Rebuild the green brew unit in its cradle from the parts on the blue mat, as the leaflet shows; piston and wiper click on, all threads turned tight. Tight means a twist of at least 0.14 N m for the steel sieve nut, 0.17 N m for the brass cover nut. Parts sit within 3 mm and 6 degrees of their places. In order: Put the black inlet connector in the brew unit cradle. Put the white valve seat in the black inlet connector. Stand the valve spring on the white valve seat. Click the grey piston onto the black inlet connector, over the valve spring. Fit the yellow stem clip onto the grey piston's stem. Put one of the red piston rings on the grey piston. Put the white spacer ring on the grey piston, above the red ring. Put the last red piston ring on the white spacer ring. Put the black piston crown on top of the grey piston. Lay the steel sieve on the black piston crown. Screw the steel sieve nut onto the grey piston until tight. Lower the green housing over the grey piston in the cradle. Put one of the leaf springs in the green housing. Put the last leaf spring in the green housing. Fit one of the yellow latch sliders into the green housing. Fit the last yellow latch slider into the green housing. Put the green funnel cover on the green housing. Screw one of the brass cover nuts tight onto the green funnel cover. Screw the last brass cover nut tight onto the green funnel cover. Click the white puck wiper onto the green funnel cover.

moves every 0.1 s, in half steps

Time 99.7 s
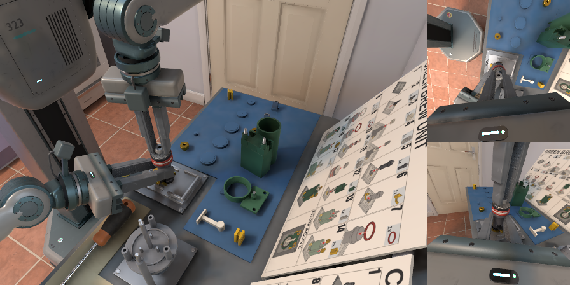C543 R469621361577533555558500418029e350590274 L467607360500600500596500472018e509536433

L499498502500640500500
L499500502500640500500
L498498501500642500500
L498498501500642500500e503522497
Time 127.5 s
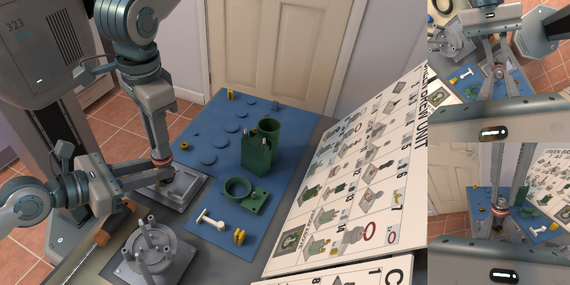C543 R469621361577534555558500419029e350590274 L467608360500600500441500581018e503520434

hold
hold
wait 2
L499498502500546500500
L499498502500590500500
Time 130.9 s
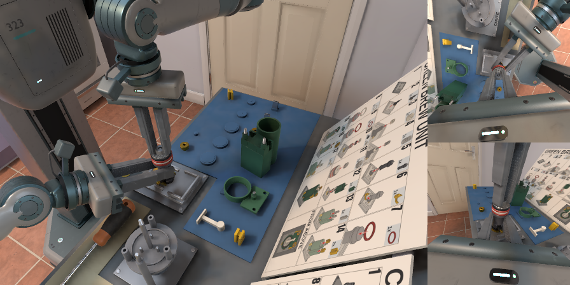C543 R469621361577534554558500419029e350590274 L467608360500600500403500523018e511552431

L499498504500518500500
hold
hold
hold
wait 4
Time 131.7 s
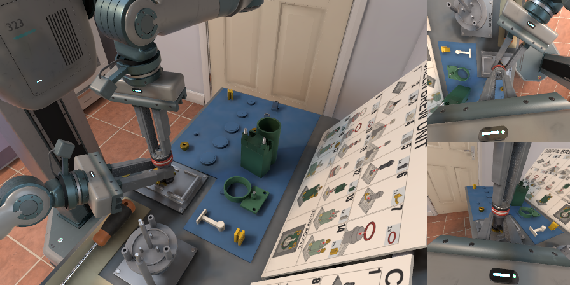C543 R469621361577534554557500418029e350590274 L467608360500600500405500530017e511552431

R499498504500498500517 L499498504500502500510
hold
hold
hold
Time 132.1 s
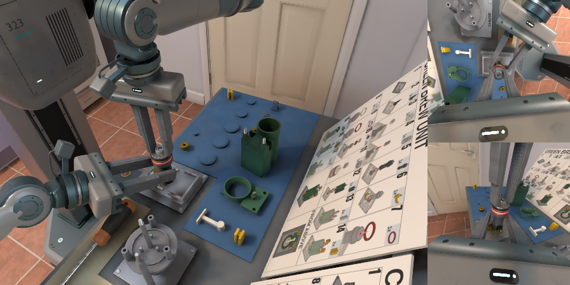C543 R469621361577534555558500419046e350590274 L467608360500600500405500531027e511552431

R485492494 L499486504
R459480476 L499464504
R438470460 L507452504498490499500
R429468456 L521454508498470499500e504466516
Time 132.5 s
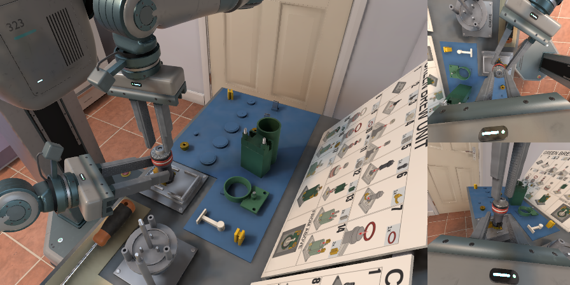C543 R464619358577534555558500419046e343584273 L467604360500600500405500530027e511549431

R433468459 L534468513500452500540
R441474465e432426506 L541480516500444500500
R452478470e440444508 L539488515500448500500
R459482476 L534494511500454500500
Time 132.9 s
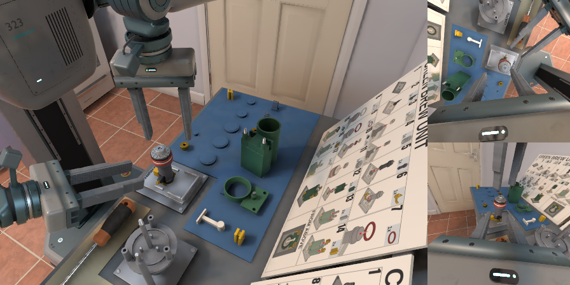C543 R453615350577534554558500418046e330571273 L473600362500600500400500502067e513545436

R462482479 L530496510500456500500
R464482480 L534496511500454500500
R460480479 L545496517500438500500
R462480481 L559496520500420500500
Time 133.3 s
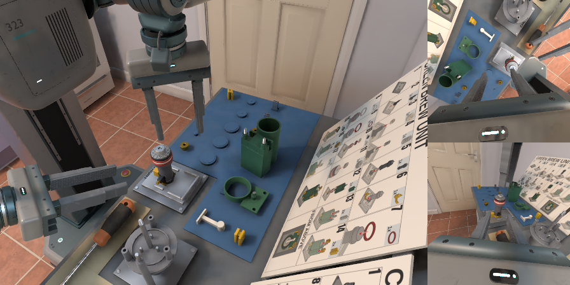C543 R448613346577534554558500418046e320567276 L478599363500600500402500479067e514545440

R472484488 L566494522500408500500
L571494522500404500500
L573494522500402500500
L573494522500402500500e510484538
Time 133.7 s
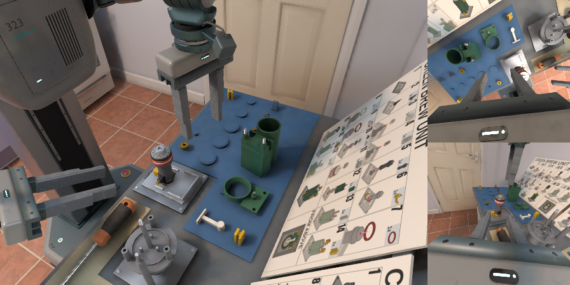C543 R444610344577534555558500419046e315566278 L490599367500600500430500428067e517544447

L573494522501402498500
L570494524499402498500
L570494524499402498500
L572494524498402499500
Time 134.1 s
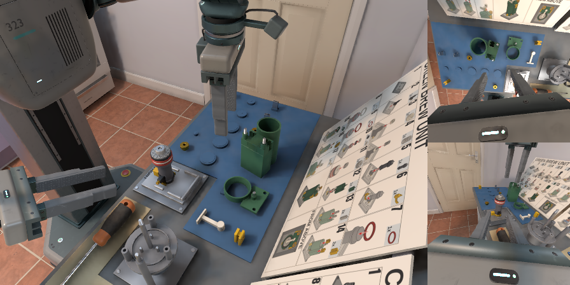C543 R444610344577534555558500419046e315566278 L502598370500600500480500402067e518541453

L573494522500402500500
L572494524500402500500
L570494524500402500500
L570496524500404500500
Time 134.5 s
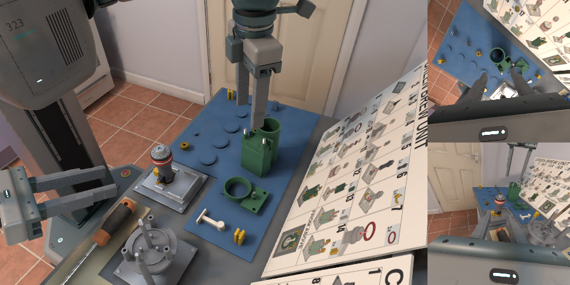C543 R444610344577534555558500419046e315566278 L513597373500600500529500404067e519540458

L563504519498414499500
L552510516498430499500
L532510511501456498500
L514506508501478498500
